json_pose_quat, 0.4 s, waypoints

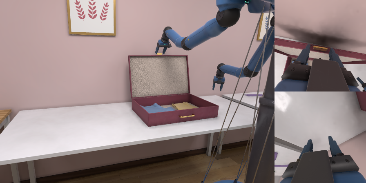R 607 -304 165, 23 -13 -96, 59 80 3, 55. L 850 200 501, 59 -1 -81, -2 -100 0, 66. Base. Camera -720 1031 566, 90 -35 -25, -36 -93 2
{"right": {"position": [0.607, -0.304, 0.165], "rotation": [0.133, 0.312, 0.940, -0.026], "gripper": 0.055}, "left": {"position": [0.850, 0.200, 0.501], "rotation": [0.003, 0.951, -0.007, 0.308], "gripper": 0.066}, "base": [0.000, 0.000, 0.000]}

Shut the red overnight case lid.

{"right": {"position": [0.607, -0.305, 0.165]}, "left": {"position": [0.859, 0.200, 0.490], "rotation": [0.003, 0.951, -0.007, 0.309]}}
